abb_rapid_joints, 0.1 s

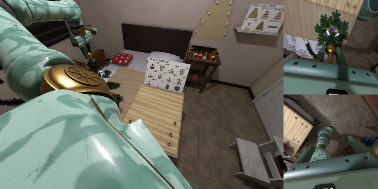R joints 126 54 -94 116 -106 128 -161, 337 -235 650, 0 0 -100, 0 -100 0, 110. L joints 51 121 -71 78 141 -91 -68, 125 736 506, 3 1 -100, -80 -60 -3, 32. Torso joints 563. Base. Head 56 49. Camera 60 66 819, 37 55 -75, 83 -56 0
T_ROB_R: MoveAbsJ [125.7,53.8,-94.0,116.0,-106.3,128.4,-161.2], vmax, fine, tool0;
T_ROB_R: g_MoveTo 110.0;
T_ROB_L: MoveAbsJ [50.8,121.2,-71.4,78.1,141.0,-91.4,-67.9], vmax, fine, tool0;
T_ROB_L: g_MoveTo 31.7;
Set_torso [563.4];
Set_base [0.0,0.0,0.0];
Set_head [56.3,48.5];

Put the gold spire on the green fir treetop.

T_ROB_R: MoveAbsJ [125.7,53.7,-94.0,116.0,-106.3,128.4,-161.2], vmax, fine, tool0;
T_ROB_L: MoveAbsJ [50.8,121.1,-71.5,78.0,141.0,-91.4,-68.0], vmax, fine, tool0;
T_ROB_L: g_MoveTo 0.3;
